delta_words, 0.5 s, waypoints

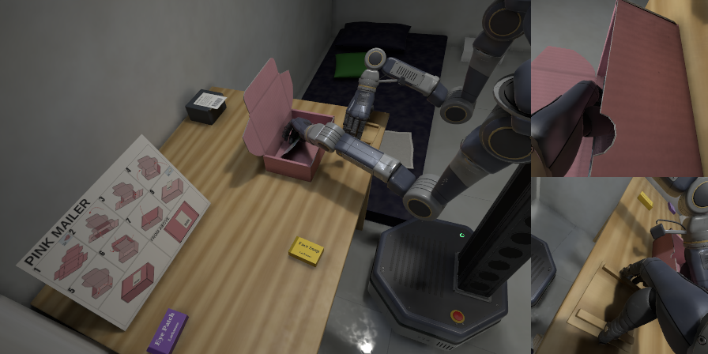R 230 816 873, -2 100 -1, -49 -2 -87, 96, tips 14 -12 123, 21 102 125, 4 103 125, -12 100 122, -28 98 105. L -12 811 851, -57 79 20, 2 26 -97, 0, tips 38 -58 117, 19 -50 125, 5 -39 121, -12 -47 121, -28 -49 110. Base. Camera 1613, -10 76 65, 99 14 0

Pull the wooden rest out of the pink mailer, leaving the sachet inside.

R down 4 tipaway 0 close 12t501515504i500493502m500496501r500497501l500500500 L right 0 open 92t478568507i501446499m499440505r498448502l497450496 B500500500
